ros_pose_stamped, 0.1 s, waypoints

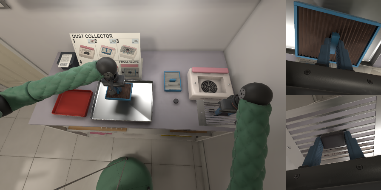R 716 -301 149, 0 0 -100, -42 91 0, 43. L 592 245 125, 1 0 -100, -41 91 -1, 13. Base. Camera 383 -77 775, 34 25 -91, 49 -87 -6
right_pose: {position: {x: 0.7161, y: -0.3013, z: 0.1490}, orientation: {x: -0.213, y: 0.977, z: 0.000, w: 0.001}}
right_gripper: {position: 0.0433}
left_pose: {position: {x: 0.5921, y: 0.2452, z: 0.1250}, orientation: {x: -0.209, y: 0.978, z: -0.002, w: 0.004}}
left_gripper: {position: 0.0130}
base: {forward: 0.0000, left: 0.0000, turn_left: 0.000}

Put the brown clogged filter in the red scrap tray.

right_pose: {position: {x: 0.7161, y: -0.3013, z: 0.1495}, orientation: {x: -0.216, y: 0.976, z: 0.000, w: 0.002}}
right_gripper: {position: 0.0333}
left_pose: {position: {x: 0.5600, y: 0.2936, z: 0.1198}, orientation: {x: -0.217, y: 0.976, z: 0.000, w: 0.003}}
left_gripper: {position: 0.0003}
base: {forward: -0.0002, left: 0.0000, turn_left: 0.000}
